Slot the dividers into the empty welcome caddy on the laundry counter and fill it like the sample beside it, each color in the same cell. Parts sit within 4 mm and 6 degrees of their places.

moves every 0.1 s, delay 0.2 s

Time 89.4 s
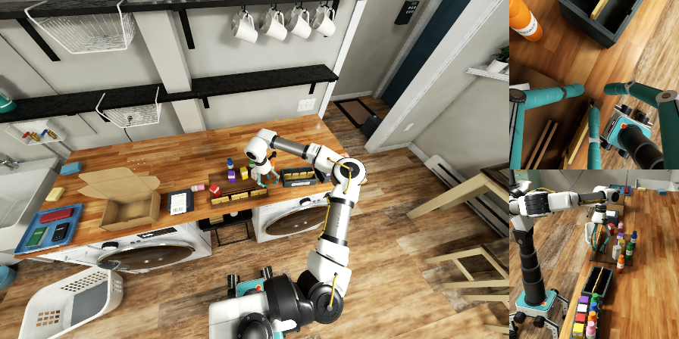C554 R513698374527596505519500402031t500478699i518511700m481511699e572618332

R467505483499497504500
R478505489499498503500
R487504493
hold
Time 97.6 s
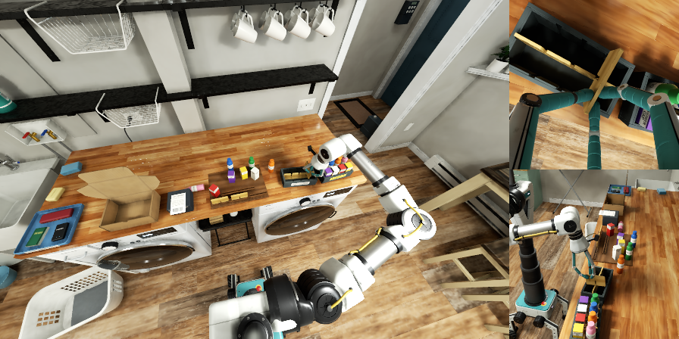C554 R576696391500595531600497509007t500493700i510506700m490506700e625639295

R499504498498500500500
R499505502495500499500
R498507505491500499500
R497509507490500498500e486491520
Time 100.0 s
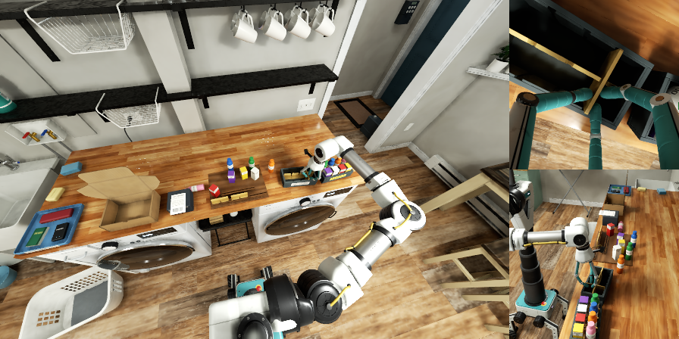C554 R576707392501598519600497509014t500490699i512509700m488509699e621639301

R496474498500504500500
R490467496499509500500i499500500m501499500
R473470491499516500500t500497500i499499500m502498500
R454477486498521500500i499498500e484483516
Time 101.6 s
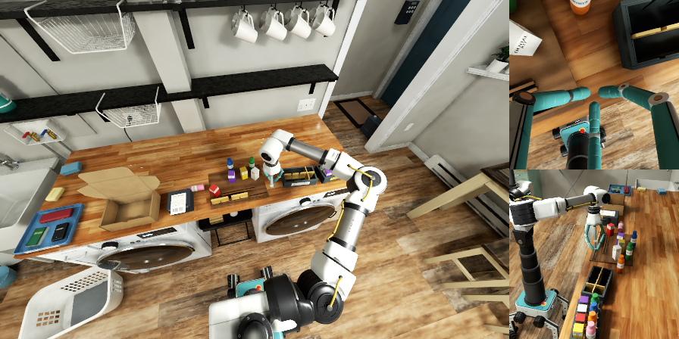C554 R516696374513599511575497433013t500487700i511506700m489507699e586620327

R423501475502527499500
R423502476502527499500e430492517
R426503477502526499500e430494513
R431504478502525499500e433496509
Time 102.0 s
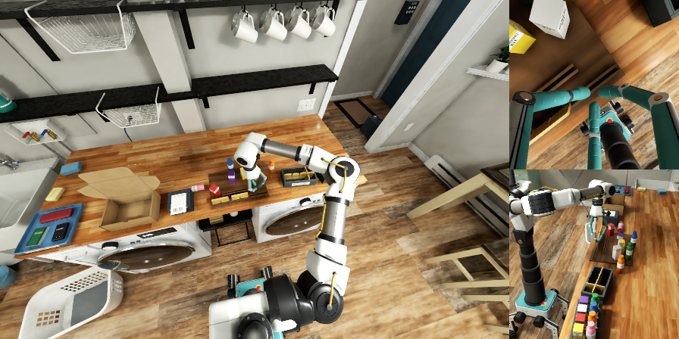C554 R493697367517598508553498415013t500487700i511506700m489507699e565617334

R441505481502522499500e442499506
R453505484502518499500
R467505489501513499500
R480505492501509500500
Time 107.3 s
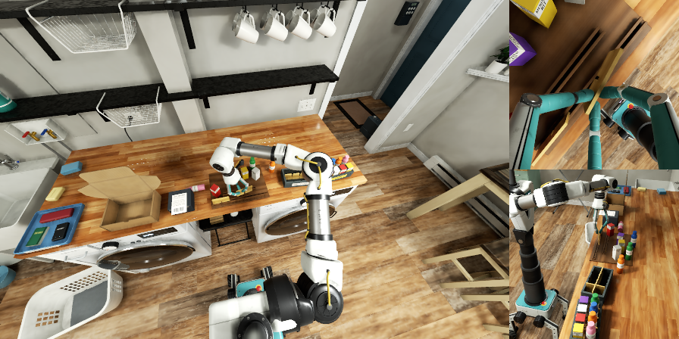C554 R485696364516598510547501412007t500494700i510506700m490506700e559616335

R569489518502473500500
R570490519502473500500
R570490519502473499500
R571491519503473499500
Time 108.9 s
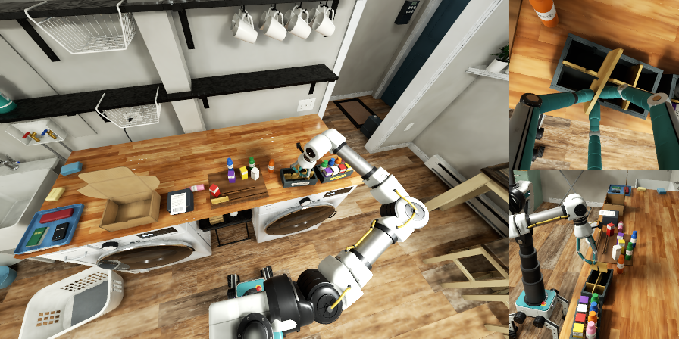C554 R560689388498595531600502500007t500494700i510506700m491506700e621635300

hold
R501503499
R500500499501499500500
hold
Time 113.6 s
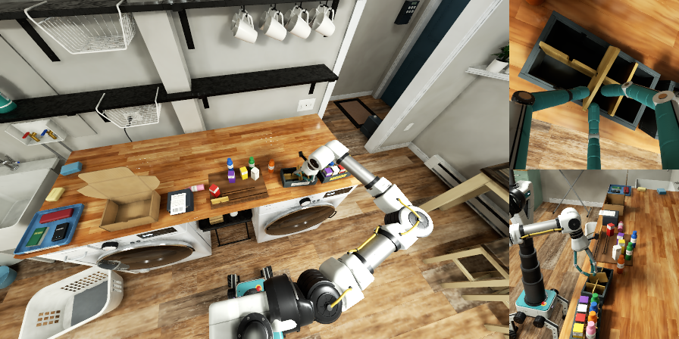C554 R565699388500592540600497508016t500486700i513508699m488507699e626641293

hold
hold
R498498498501500500500
hold
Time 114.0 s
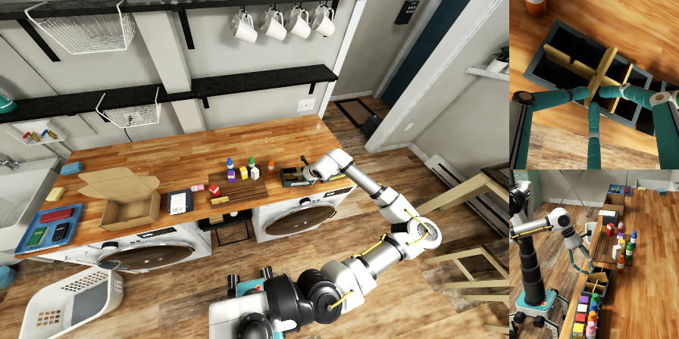C554 R564697386499587549600497507014t500487700i512507699m489507699e628643289

hold
hold
R499500499501498500500t500494500i504503500m495503500
R500502499503496501500t500491500i507504500m493504500
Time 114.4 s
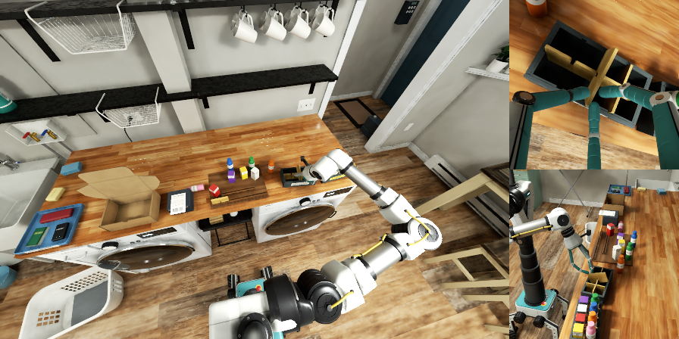C554 R564697386499587550600497507014t500487700i512507699m488507699e628643289

R501508501504495502500
R502512503505494502500
R501514504
R500513504503497501500
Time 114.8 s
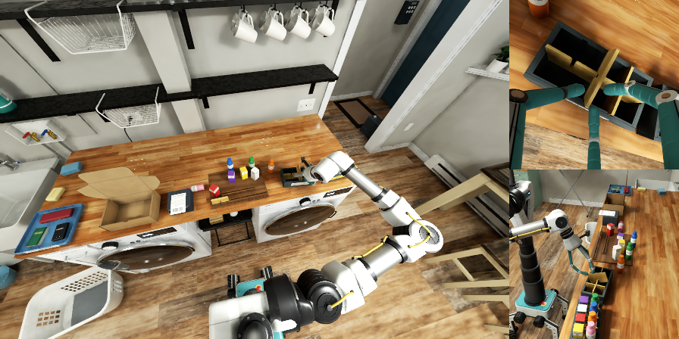C554 R565699387495585552599498512030t500478700i519511699m482510699e630645287

R498509502
hold
hold
hold
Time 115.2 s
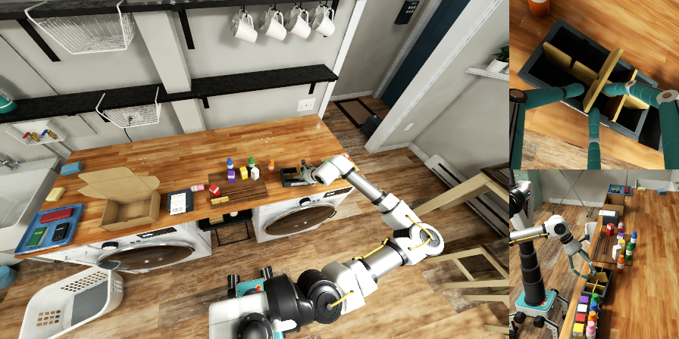C554 R565703388493584554599499514031t500478700i519511699m482511699e630647285

R499499499
hold
Rt500508500i492495500m509495500
hold
Rt500509500i492495500
Rt500510499
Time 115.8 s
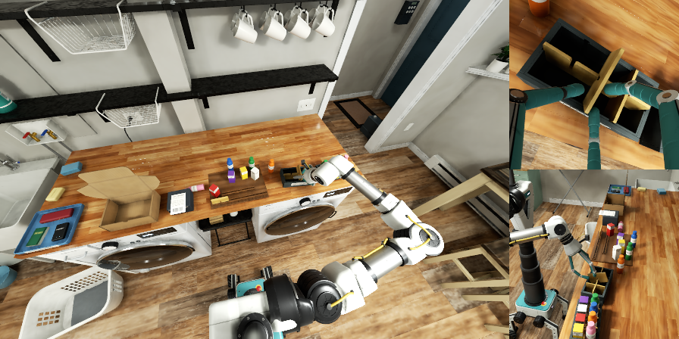C554 R565703389493584554599499514022t500483700i515509699m486508700e630647285

Rt500510499
Rt500508499
Rt500511498i498498500m500498500
Rt500513496i498496499m501496499
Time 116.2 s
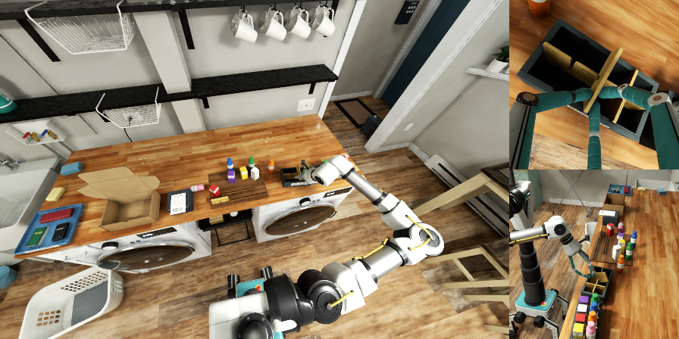C554 R565703389493584554599499514009t500492700i510507700m490507700e631647285

Rt500514495i498494499m501494499
Rt500515494i497490498m502492499
Rt500514494i497487497m502490498
Rt500513494i497485496m503488497
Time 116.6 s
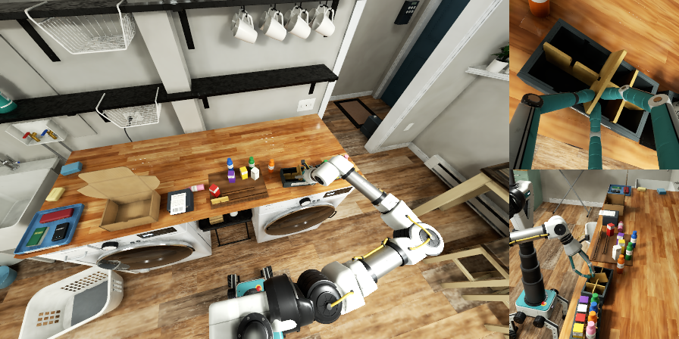C554 R565703389493584554599499514008t500495700i510509700m490508700e631647285

hold
hold
hold
R499493498
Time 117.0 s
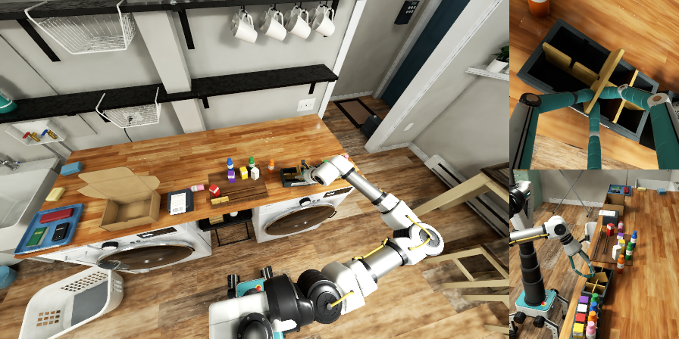C554 R565703389493584554599499514007t500493699i510506700m490506700e631647285

R500487497
R500477497
R499470498
R499468500497501499500e496488506
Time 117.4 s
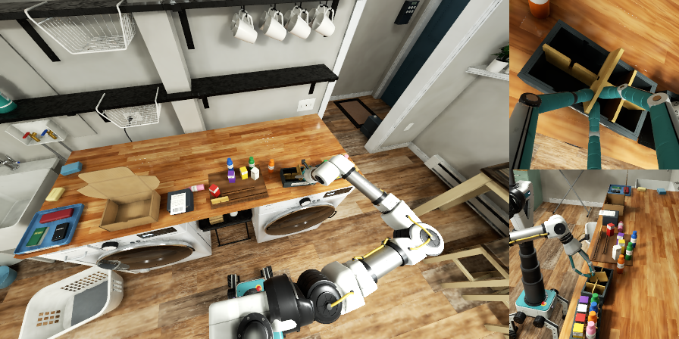C554 R565699388493584554599499514007t500493699i510506700m490506700e631646285

R498472502493501499500
R498480503488502498500
R497488504485502498500
R497493504485502499500
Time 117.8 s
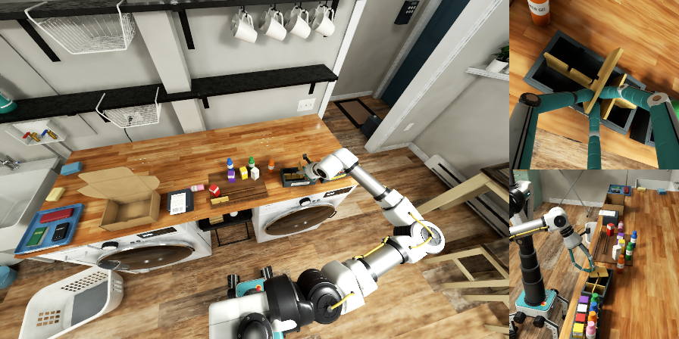C554 R565692389494587550599499513007t500493699i510506700m490506700e629642289

R497496504486502499500
R498498502489502499500
R498498501493501499500
hold
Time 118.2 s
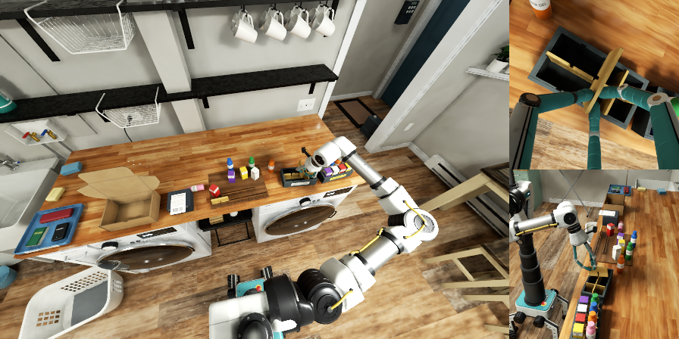C554 R565691389497594535599500511007t500493699i510506700m490506700e624637296

hold
hold
hold
R498502499501501500500
R498505499502502499500
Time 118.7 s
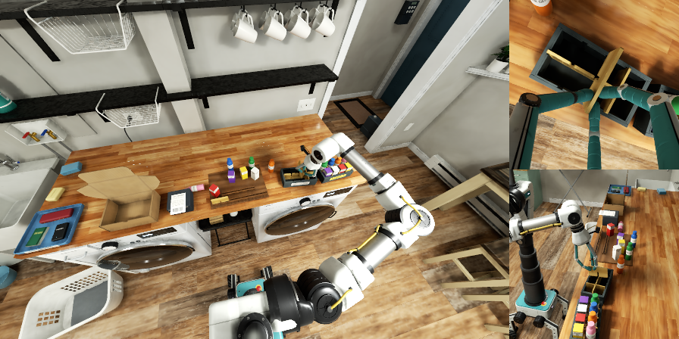C554 R565691389497594533599499511007t500493699i510506700m490506700e623636298

R498508498
R498509498
R498509498
R499508498
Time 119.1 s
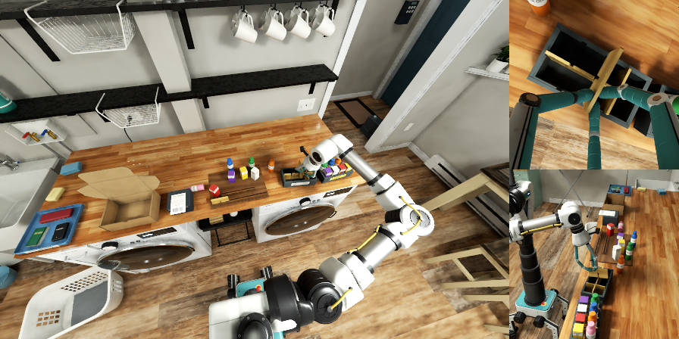C554 R564694389498594535600499509007t500493699i510506700m490506700e623637297

R499507497
R499505497
R499504497
R499504498498500500500
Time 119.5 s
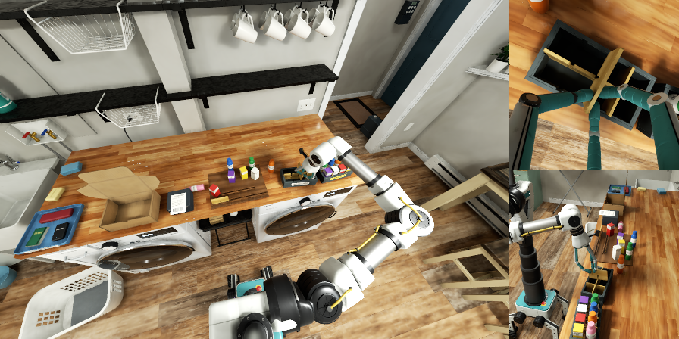C554 R564696389498594535600498509007t500493699i510506700m490506700e623638297

R498505501495500499500
R498506504491500499500
R498505504492500499500
hold
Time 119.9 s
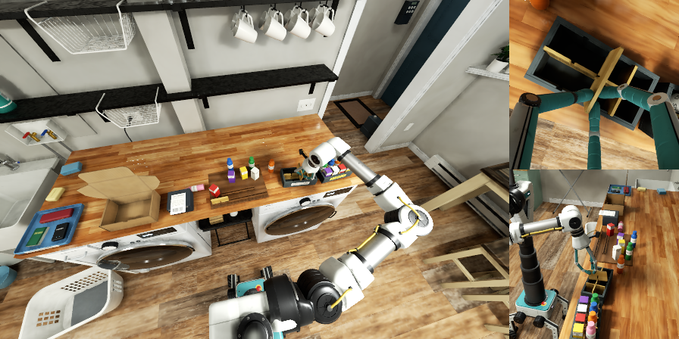C554 R564698389499595531600498509007t500493699i510506699m490506700e622638299

hold
hold
hold
hold
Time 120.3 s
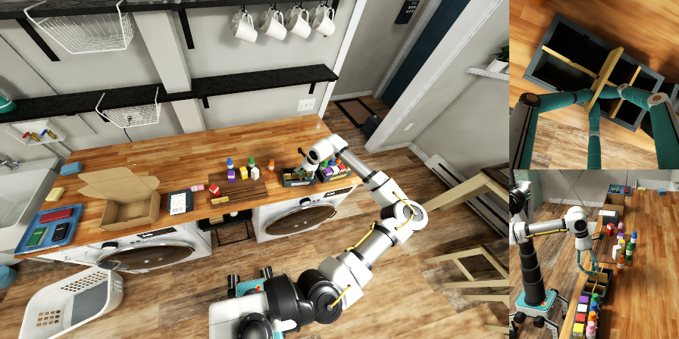C554 R564699390499596527600498509007t500493700i510506699m490506700e620637301

R499502501497500499500
R499506503494500499500
R499513503
R499518502
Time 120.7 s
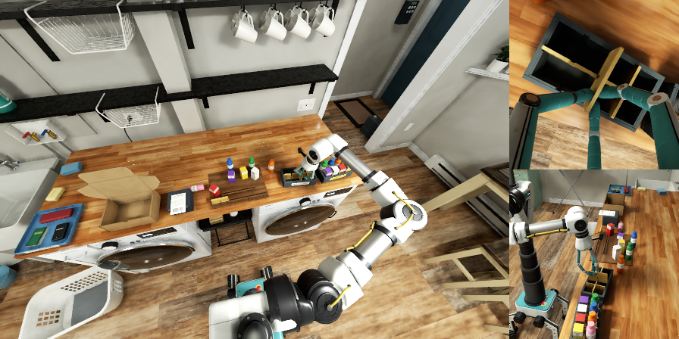C554 R564700390500597523600498509007t500493700i510506699m490506700e619637303

R499519499e500503501
R499516498
R499511498
hold
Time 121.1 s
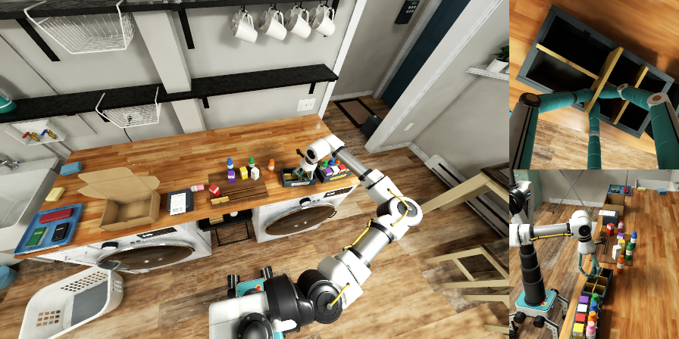C554 R564706390500598521600498509007t500493700i510506699m490506700e618637304

hold
Rt500504499i499500500m500499500
Rt500507498
R499499498t500510497
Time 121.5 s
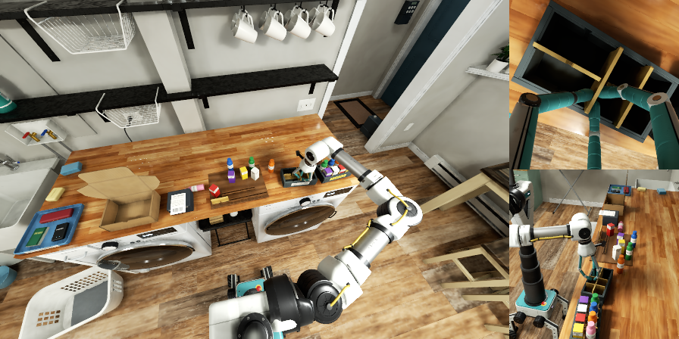C554 R564708390500598521600498509008t500493700i510507700m491507700e618637304

Rt500508497
Rt500502500i500498500m500498500
R500499499t500498500i500499500m499499500
R501499499t500497500i501499500
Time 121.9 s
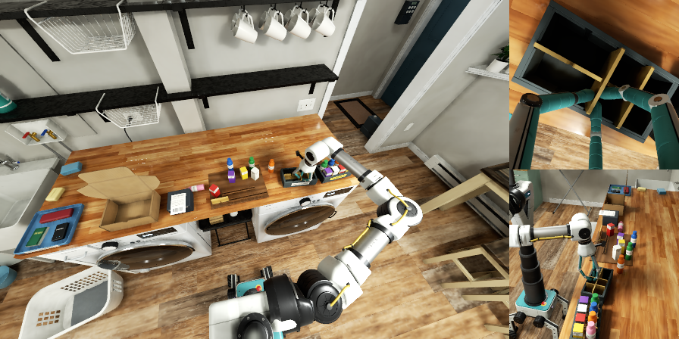C554 R564708390500598521600498509008t500494700i510508700m491508700e619637304

Rt500497500i502500500m497500500
R501498499t500497500i503501500m497501500
R501497498m496502500
R501492498i500500499m495502501
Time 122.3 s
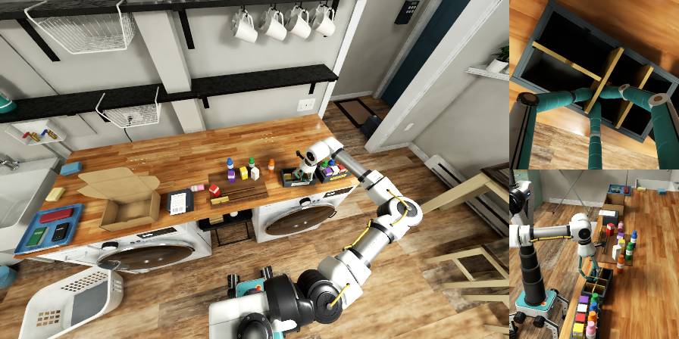C554 R565708391500598521600498509013t500489700i512509700m490507699e619638304

R499486498500499500500i499499500m495502501
R494479496499496500500i499499500m494502501
R486476495499491499500m498501500
R471479491498485498500t500498500m502498500
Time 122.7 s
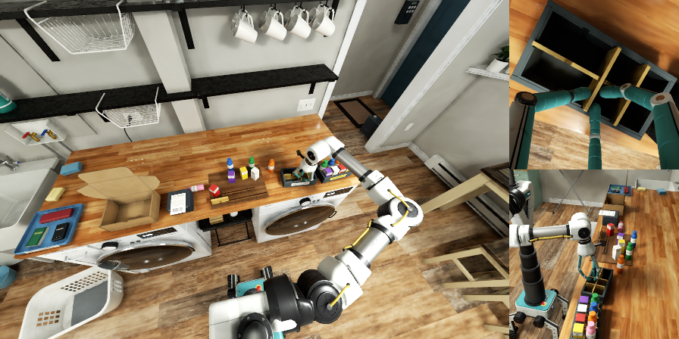C554 R564704390499598521599498511016t500489700i512508700m485510700e619637304

R456485487497480498500i500499500m503497500
R445491483497476498500
R440494481496474498500e481491520
R438495480497473499500e479492521
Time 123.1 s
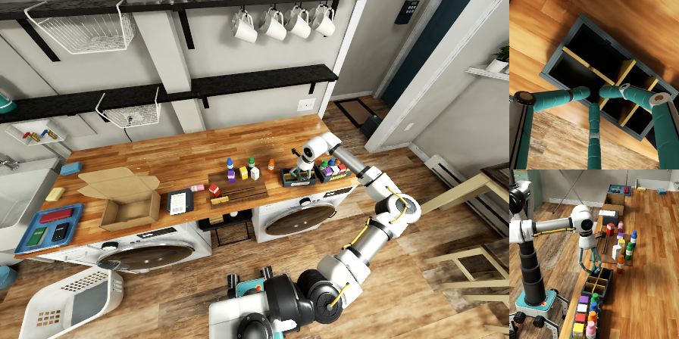C554 R554700387498598518596497528015t500487700i512507700m488507700e615634308

R437496480497473499500e477492522
R436497479497473500500e475491522
R436497479497473500500
R436497479497473500500
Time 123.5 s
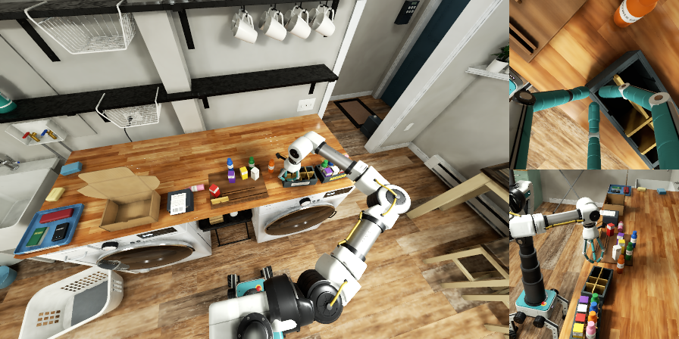C554 R536699382495599514584497554015t500487700i512507700m488507700e608631315

R436497479498473501500
R435497479498473501500
R435497479498473501500
R435497480499473501500e464497523
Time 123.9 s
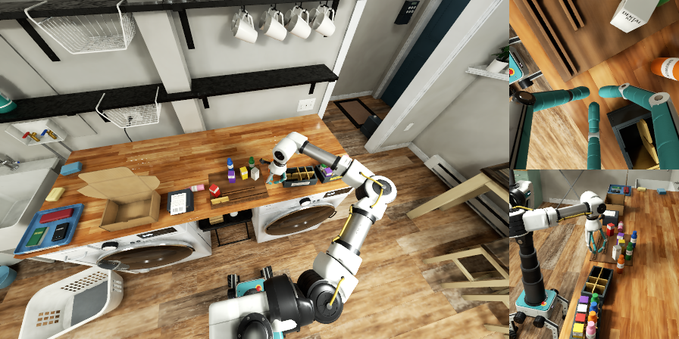C554 R514699375491599509563499577015t500487700i512507700m488507700e598629322

R435498480499474502500e463498522
R436498480499474502500e463497520
R436497479499474503500
R436497479499473503500
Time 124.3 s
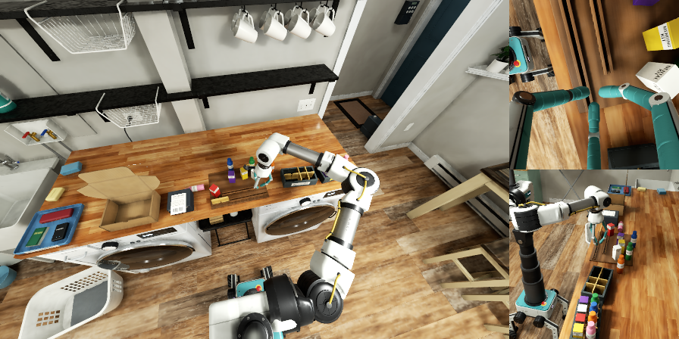C554 R495698369488599505539501592015t500487700i512507700m488507700e587627330

R436498479500473503500
R437499480500473503500
R438499480500473504500
R441501481500474504500e459505513
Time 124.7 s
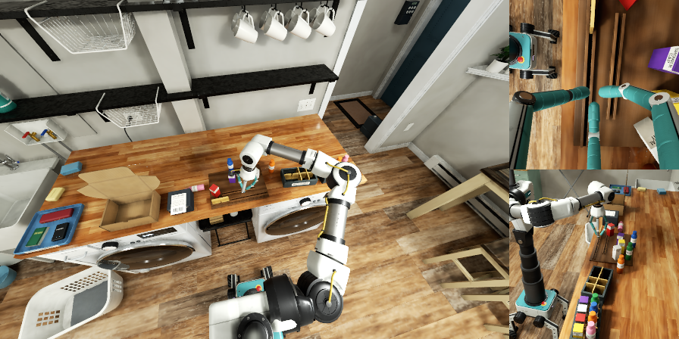C554 R478698364485599501516502599015t500487700i512507700m488507700e573628336

R445501483501476504500e461506511
R454503485501479503500e466507509
R463504487501483503500e474508507
R474504491501487503500
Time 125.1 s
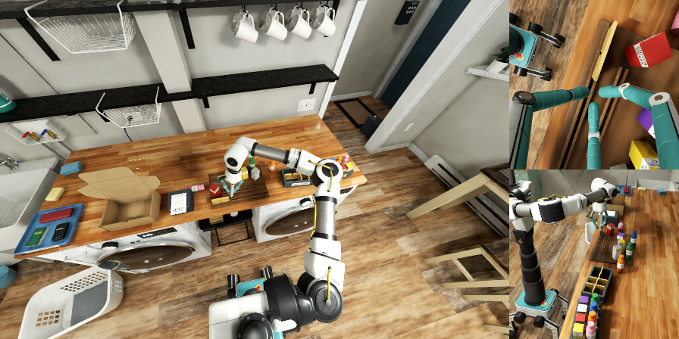C554 R461698358482598496489502599015t500487700i512507700m488507700e561629340

R484504494
R491503496500495501500
hold
hold
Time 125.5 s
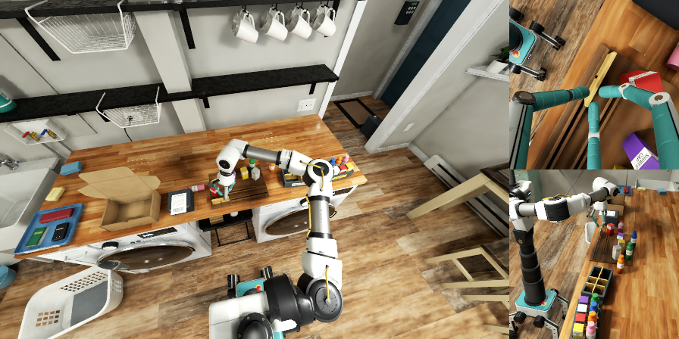C554 R455700356480598495478501598015t500487700i512507700m488507700e556631341

hold
hold
R501504500501500500500t500498500i501501500m499501500
R502510501t500493500i506503500m494504500
R502516501t500492500i507504500m493504500
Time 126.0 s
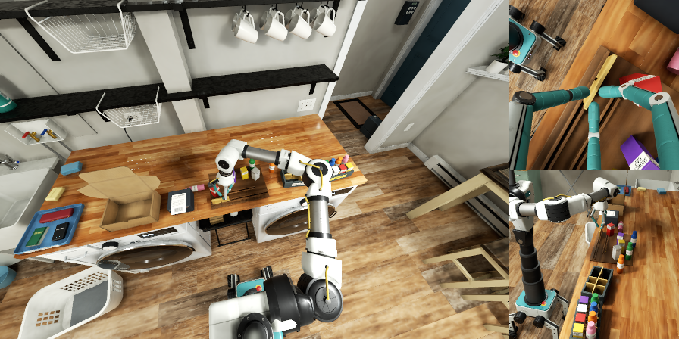C554 R455701356480598495477501597016t500485700i512507700m488507700e556631341

R501519500
R500519499
R499516499
R499510499
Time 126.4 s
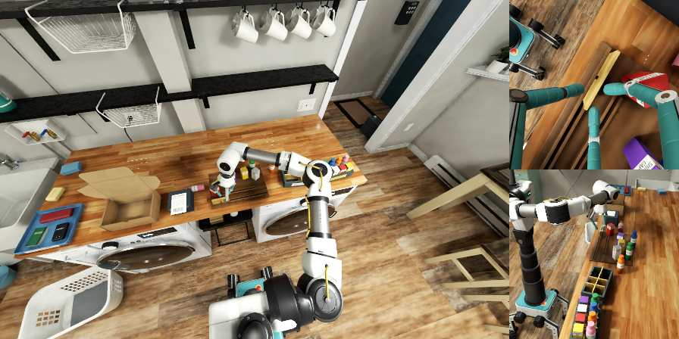C554 R455706357480598495477500597031t500478700i519511700m481511700e557634342

hold
hold
hold
hold
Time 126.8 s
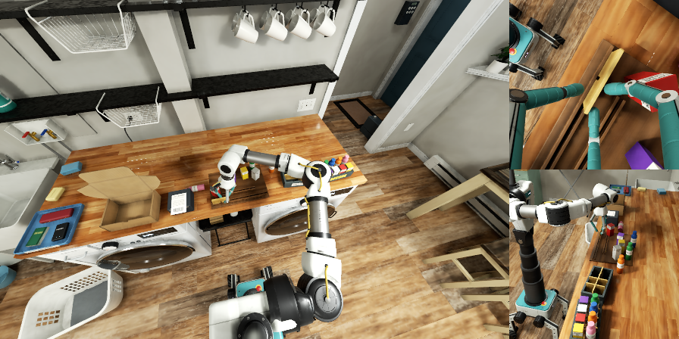C554 R455708357480598495477500597031t500478700i519511700m481511700e557635342

Rt500508501i491494500m509495500
Rt500509500
Rt500510499
Rt500511498
hold
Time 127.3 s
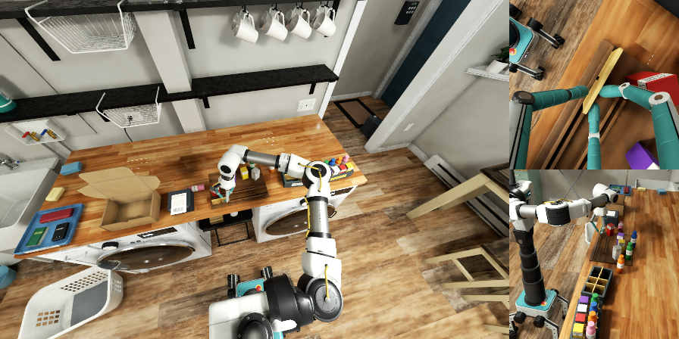C554 R455708357480598495477500597012t500487700i510506700m490506700e557635342

Rt500509498i499500499m501499499
Rt500512498i498498499m501497499
Rt500512497i498496498m501495498
Rt500513496i498493497m502493497
